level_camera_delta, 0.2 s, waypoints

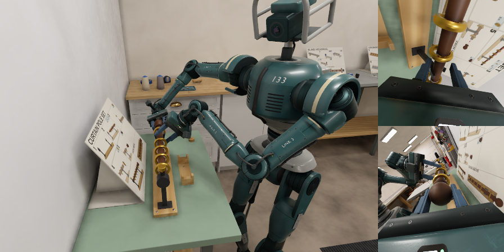R -149 483 1009, 15 0 -99, -93 34 -14, 47. L -118 467 864, -72 68 16, -69 -71 -12, 46. Base. Camera 605, -1 43 90, 100 1 0

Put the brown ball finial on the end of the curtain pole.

R500500498500500500490 L485513503500500500500 B500500500
